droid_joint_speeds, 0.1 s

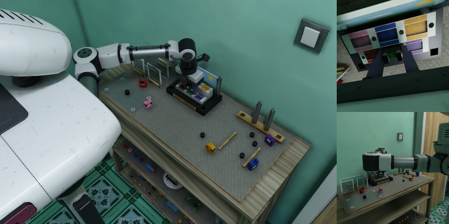R joints -61 92 88 105 -87 -86 -45, 755 74 68, 13 0 -99, 1 -100 0, 36. Torso joints 607. Base. Camera 65 -507 946, 45 48 -75, 70 -72 -4

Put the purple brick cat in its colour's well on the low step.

[0.00, 0.13, -0.15, -0.01, -0.16, -0.11, 0.01, 0.67, 0.002, 0.000, 0.000, 0.00]
